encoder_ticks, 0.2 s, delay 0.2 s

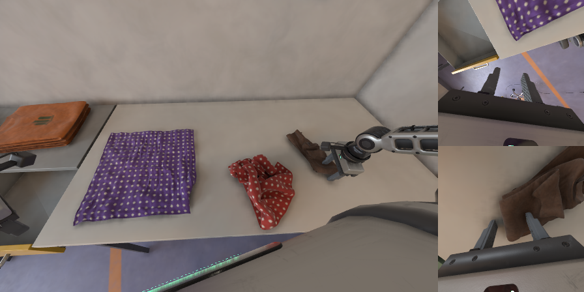R joints 45 95 -91 100 80 -39 -56, 265 -523 819, 9 -4 -100, 91 -39 10, 61. L joints 90 83 -100 128 72 -94 -4, 318 386 983, 0 30 -96, -77 -61 -18, 45. Torso joints 476. Base. Head -17 52. Camera 112 -22 1342, 59 -18 -78, -30 -96 0
2556,3129,1018,3187,2961,1599,1408,61,3070,2990,906,3508,2864,973,2000,45,476,0,0,2048,1852,2635

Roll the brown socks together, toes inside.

2556,3123,1019,3179,2966,1595,1404,54,3071,2989,906,3508,2864,973,2000,45,476,0,0,2048,1852,2634
